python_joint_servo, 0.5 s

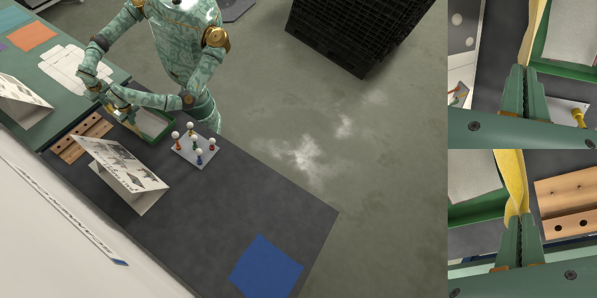R joints 71 18 -57 78 114 -138 12, 540 -122 199, -1 -1 -100, 100 -1 -1, 2. L joints 70 10 -54 74 110 -141 13, 542 77 202, 1 0 -100, -100 2 -1, 2. Torso joints 366. Base. Camera 861 816 1227, -40 -25 -88, -58 81 4
right.servo_j([1.243, 0.311, -0.995, 1.363, 1.987, -2.416, 0.214])
right.gripper.move(0.002)
left.servo_j([1.229, 0.179, -0.948, 1.298, 1.920, -2.456, 0.234])
left.gripper.move(0.002)
torso.move(0.366)
base.move(0.000, 0.000, 0.000)

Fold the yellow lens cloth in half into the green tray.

right.servo_j([1.232, 0.329, -1.025, 1.436, 2.006, -2.407, 0.272])
right.gripper.move(0.000)
left.servo_j([1.210, 0.238, -0.977, 1.402, 1.965, -2.458, 0.300])
left.gripper.move(0.000)
